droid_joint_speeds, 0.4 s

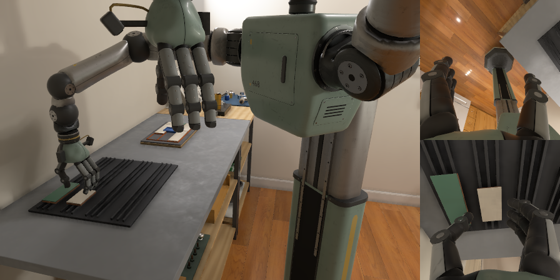R joints 92 39 -113 73 -70 9 -17, 601 -326 66, -3 1 -100, -79 62 3, 64, tips 0 -41 145, 23 40 147, 0 40 147, -23 40 147. L joints 156 33 -130 115 -71 49 -109, 442 200 424, 0 0 -100, 0 -100 0, 126, tips 0 76 145, 23 -74 147, 0 -74 147, -23 -74 147. Torso joints 818. Base. Camera 585 637 537, -39 -85 -35, -91 41 0

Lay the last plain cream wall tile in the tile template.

[-0.12, 0.01, -0.01, -0.02, 0.12, -0.05, -0.04, 0.55, 0.000, 0.009, 0.000, 0.000, -0.005, 0.000, 0.000, -0.005, 0.000, 0.000, -0.003, 0.000, 0.00, 0.00, 0.00, 0.01, 0.00, 0.00, 0.00, 0.00, 0.000, 0.000, 0.000, 0.000, 0.000, 0.000, 0.000, 0.000, 0.000, 0.000, 0.000, 0.000, 0.000, 0.000, 0.000, 0.000]
